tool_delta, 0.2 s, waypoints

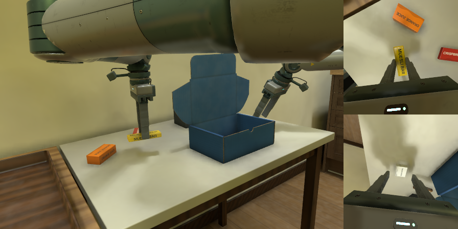R 370 273 1000, -32 88 34, -74 0 -67, 80. L -106 242 748, -1 100 1, -33 -1 95, 33. Base. Camera 322, -1 24 97, 100 6 0

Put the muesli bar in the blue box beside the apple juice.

R500500500 L493457491501500476497 B500500500
